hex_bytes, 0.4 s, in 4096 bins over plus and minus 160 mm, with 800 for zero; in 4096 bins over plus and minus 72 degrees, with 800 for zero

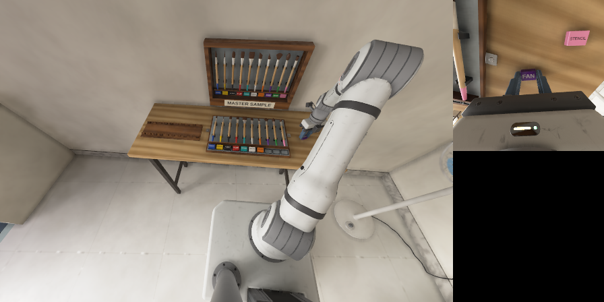R 432 648 534, -1 100 0, 96 1 28, 32. Base. Camera 655, 0 83 56, 100 0 0

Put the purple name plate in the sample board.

80180279E800800800FE5800800800
